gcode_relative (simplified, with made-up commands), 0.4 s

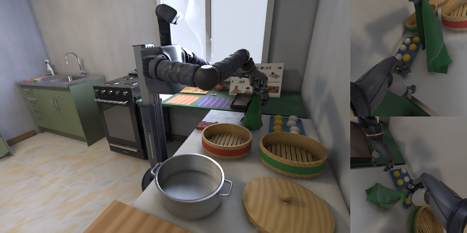R 555 1 226, 1 0 -100, 84 55 0, 0, tips 15 52 120, 24 56 125, 4 51 122, -12 51 122, -28 53 109. L 575 185 99, -5 -7 -100, -71 71 -1, 40, tips 15 -20 124, 21 -74 125, 4 -74 125, -13 -75 122, -28 -76 109. Base. Camera 528 -1026 521, -38 84 -39, 92 38 -8

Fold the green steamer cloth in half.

T1 G91 G1 X-4.4 Y3.4 Z13.0 A0.1 B0.4 C2.2 S0.0
T2 G91 G1 X7.7 Y-9.5 Z3.4 A-9.0 B6.2 C4.6 S37.8
T2 M100 (middle) 0.0 1.1 0.0
T2 M100 (ring) 0.0 1.1 0.0
T2 M100 (little) 0.0 1.2 0.0
